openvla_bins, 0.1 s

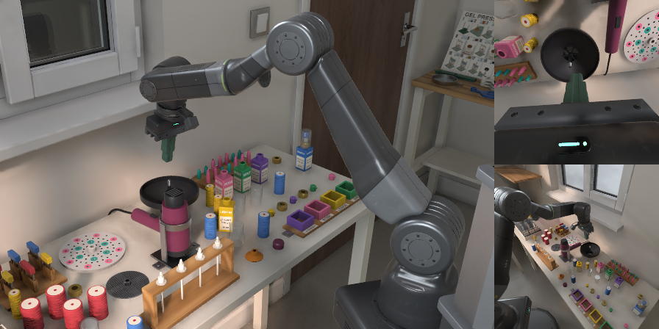R -200 -21 1432, -14 82 56, -71 31 -63, 0. Base. Camera 831, 2 -89 -46

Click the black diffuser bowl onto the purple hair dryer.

128 129 129 128 128 128 0 128 128 128
